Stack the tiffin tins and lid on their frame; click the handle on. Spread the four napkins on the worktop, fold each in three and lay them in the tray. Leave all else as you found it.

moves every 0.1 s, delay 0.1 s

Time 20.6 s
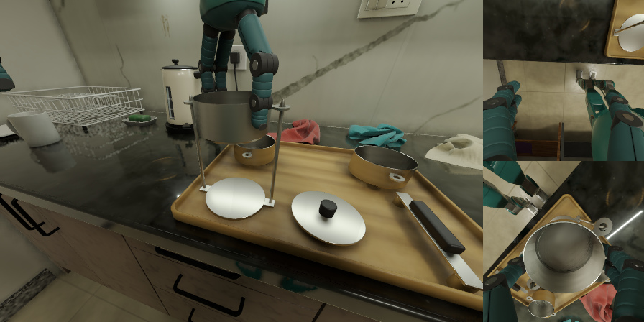C530 R497512308500600499448501585098t500442646i512557646m488557646e559446267 L430501295500600500595500470126t500575645i512426647m488426647e368436253 E518530

R500505500
R500505500
R500505500
R500506500
R500505500
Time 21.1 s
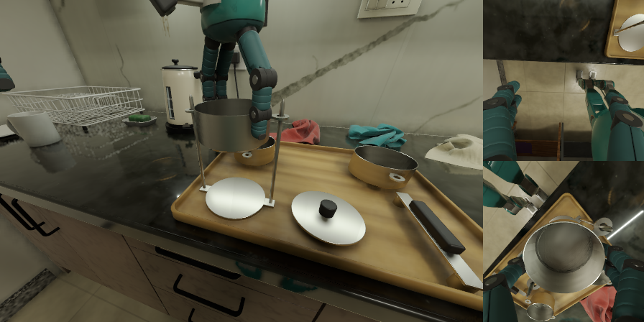C530 R497515308500600499448500585098t500442646i512557646m488557646e559448268 L430501295500600500595500470126t500575645i512426647m488426647e368436253 E518530

R500505500
R500505500
R500505500
R500505500
R500506500
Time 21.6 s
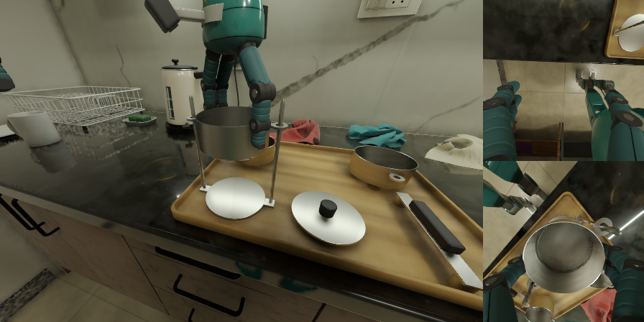C530 R497518308500600499448501585098t500442646i512557646m488557646e559449268 L430501295500600500595500470126t500575645i512426647m488426647e368436253 E518530

R500506500
R500505500
R500505500e499499500
R500505500
R499504500
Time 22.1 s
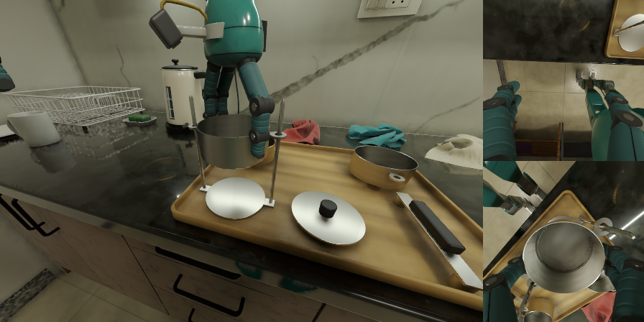C530 R497521308500600499448501585098t500442646i512557646m488557646e559451268 L430501295500600500595500470126t500575645i512426647m488426647e368436253 E518530

R500505500
R500505500
R500505500
R500505500
R500505500
